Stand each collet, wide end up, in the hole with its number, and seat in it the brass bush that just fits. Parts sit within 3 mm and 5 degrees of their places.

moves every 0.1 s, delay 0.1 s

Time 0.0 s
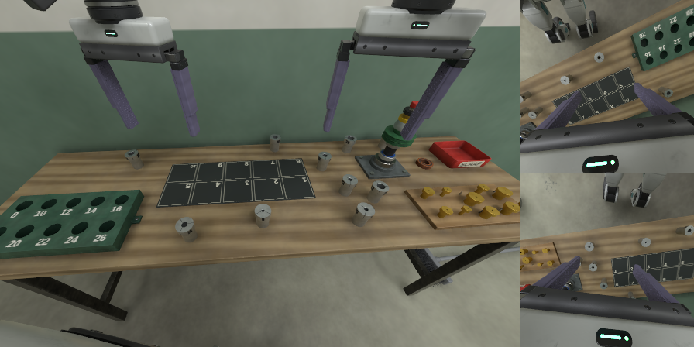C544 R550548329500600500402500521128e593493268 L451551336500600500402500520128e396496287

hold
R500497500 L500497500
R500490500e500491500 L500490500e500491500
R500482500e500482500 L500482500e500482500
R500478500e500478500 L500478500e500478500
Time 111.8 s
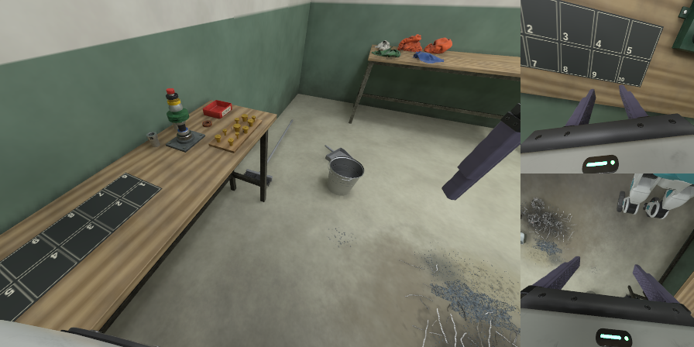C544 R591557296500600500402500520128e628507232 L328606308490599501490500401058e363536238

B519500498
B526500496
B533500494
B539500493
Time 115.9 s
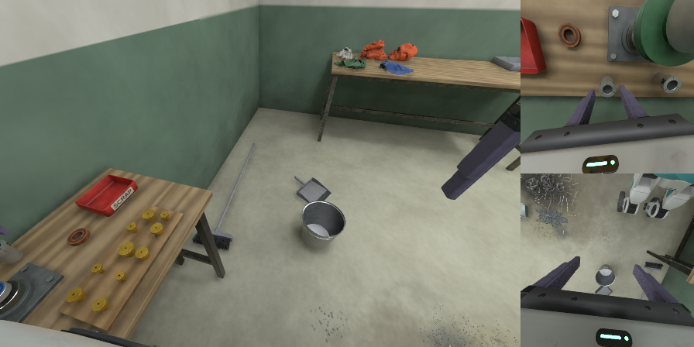C544 R591557296500600500402500521128e628507232 L329619307490599501490500401058e363536238

L500515500
L500508501
hold
hold
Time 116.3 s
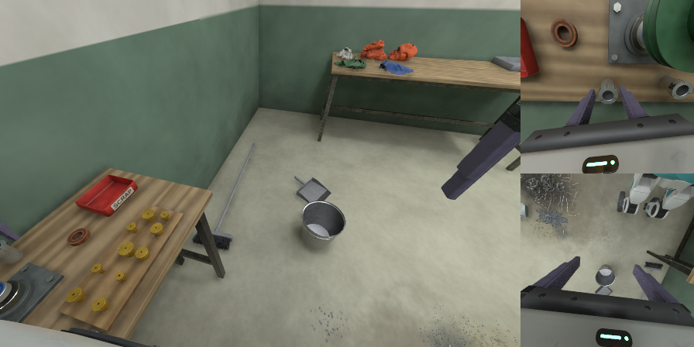C544 R591557296500600500402500521128e628507232 L329625307490599501489500401058e363536240

L500500499500500500460
L500500499500500500460
L500500500500500500460
hold
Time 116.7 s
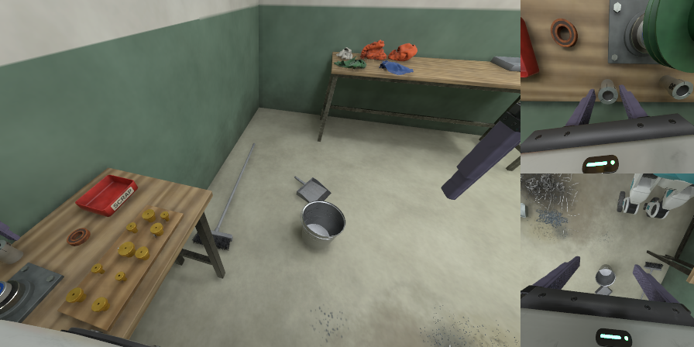C544 R591557296500600500402500521128e628507232 L329625307490599501489500401047e363536240

L500500500500500500460
L500500500500500500490
L500500500500500500490
L500500500500500500490
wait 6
L501490500
L501478500
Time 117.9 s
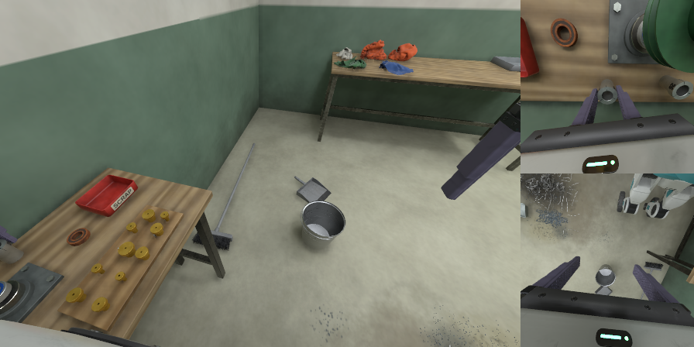C544 R591557296500600500402500521128e628507232 L329625306490599501489500401043e363536239

L500464499
L500455494e500500486
L500459481e501501477
L499469468
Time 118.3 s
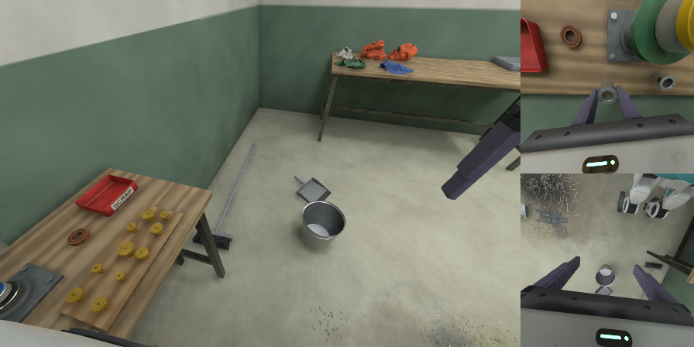C544 R591557296500600500402500521128e628507232 L329607303490599501490500401043e363536232

L497482457
L497492451
L498498448
L498499448e514502458
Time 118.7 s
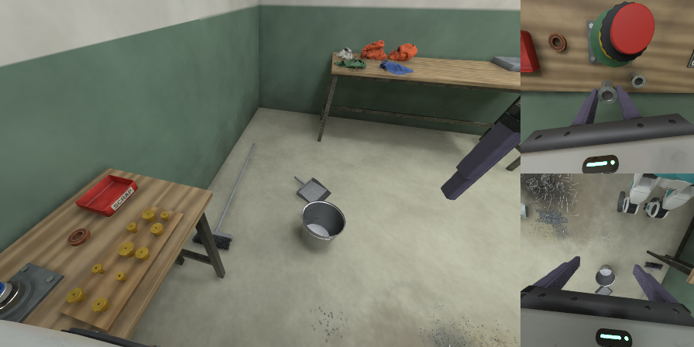C544 R591557296500600500402500521128e628507232 L328602285490599501489500401043e367534213

L498499451
L498499455
L499499465
L499499477
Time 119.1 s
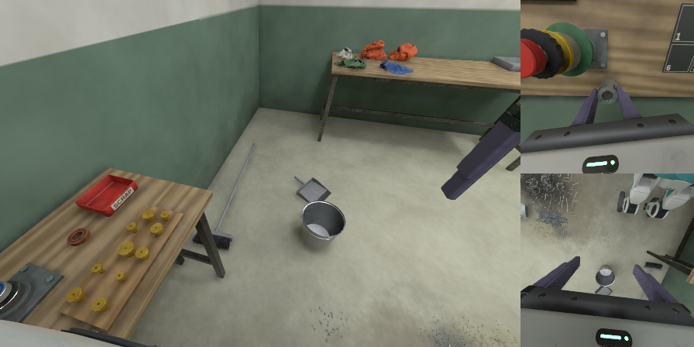C544 R591557296500600500402500521128e628507233 L327602262490599501490500401043e374535198

L499499490
L500499498
hold
hold
